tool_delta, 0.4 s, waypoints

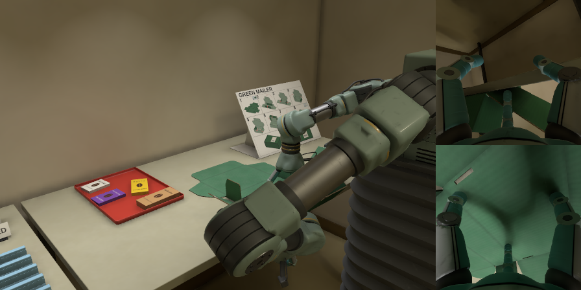R 222 573 1124, 0 100 0, -34 0 -94, 142, tips 0 -82 147, 70 42 147, -72 41 146. L 113 611 865, -25 66 71, -86 18 -47, 93, tips 0 56 147, 48 -28 146, -44 -28 147. Base. Camera 1367, -1 33 94, 100 3 0

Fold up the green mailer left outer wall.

R503500512500500500492t500508502i485494505m508499503 L466449476515526491504t500500500i499500500m493500500 B500500500
